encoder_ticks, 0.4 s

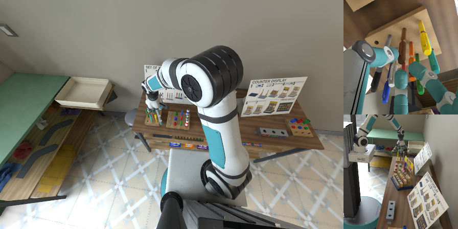R joints -43 28 109 -4 40 -53, 448 351 156, 7 1 -100, -16 99 0, 21, tips 0 -18 146, 113 -37 129, 11 15 146, -10 15 146, -112 -36 130. Torso joints 693. Base. Camera 9 196 843, 51 5 -86, 10 -99 0
1557,2363,3285,2007,2504,1441,21,0,-18,146,113,-37,129,11,15,146,-10,15,146,-112,-36,130,693,0,0,2048

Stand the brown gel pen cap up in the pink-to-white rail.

1556,2380,3286,2006,2485,1442,21,0,-18,146,113,-37,129,11,15,146,-10,14,146,-112,-37,130,693,0,0,2048
